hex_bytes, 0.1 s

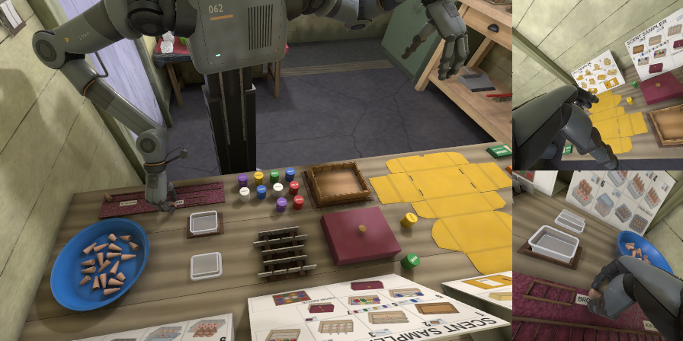R -288 708 421, 11 99 9, -16 10 -98, 9, tips 17 28 124, 25 64 125, 6 44 74, -13 40 66. L 442 326 616, 0 100 -1, -50 1 86, 96, tips 17 13 122, 29 -106 123, 6 -107 125, -18 -107 121. Base. Camera 1551, 0 78 62, 100 1 0

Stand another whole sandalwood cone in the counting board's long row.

7E780B80487F8A081DE72800800800800800800800800800800800800800800800800800800000800800800800800800800800800800800800800800800
